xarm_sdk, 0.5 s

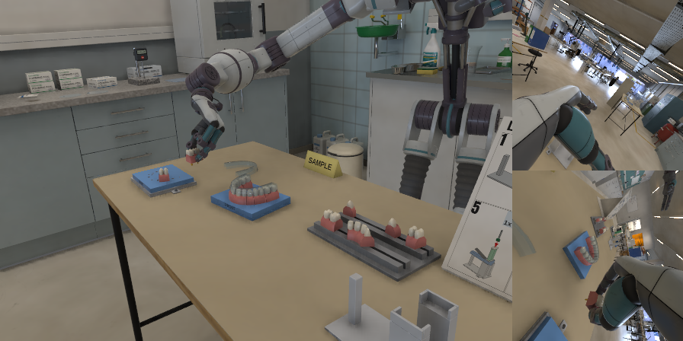R 681 -477 113, 63 -11 -77, 17 99 0, 14, tips 21 33 153, 23 79 155, 9 56 79. L 715 221 464, 43 -81 -39, -89 -45 -5, 119, tips 21 13 152, 30 -130 154, 6 -130 154. Camera 1411 376 449, -71 -61 -34, -64 77 -6
right.set_servo_cartesian([681.0, -477.3, 113.3, 180.0, 39.6, 170.1])
right.set_gripper_position(97)
right.move_thumb(21.3, 33.4, 153.0)
right.move_index(23.3, 79.2, 154.5)
right.move_middle(8.9, 55.7, 78.7)
left.set_servo_cartesian([714.5, 220.6, 463.8, -173.0, -66.7, -69.5])
left.set_gripper_position(850)
left.move_thumb(21.4, 13.5, 151.9)
left.move_index(29.9, -129.6, 153.6)
left.move_middle(5.8, -130.1, 154.5)

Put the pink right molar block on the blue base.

right.set_servo_cartesian([686.1, -563.6, 94.4, 180.1, 39.8, 155.9])
right.set_gripper_position(0)
right.move_thumb(22.2, 41.9, 151.2)
right.move_index(24.2, 72.0, 152.4)
right.move_middle(8.9, 54.9, 79.3)
left.set_servo_cartesian([714.7, 220.6, 463.6, -173.0, -66.6, -69.4])
